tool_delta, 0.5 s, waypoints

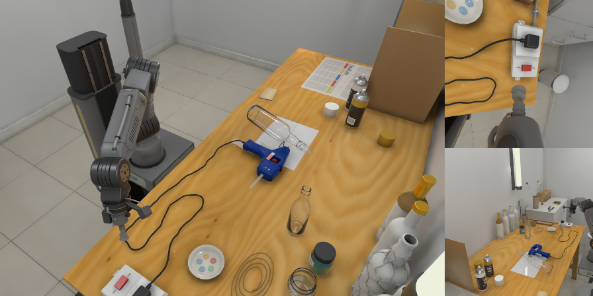R -262 742 452, 5 94 -35, -23 -33 -92, 40. Base. Camera 902, 0 67 74, 100 0 0

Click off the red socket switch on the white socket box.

R501500500500500500500 B500467499
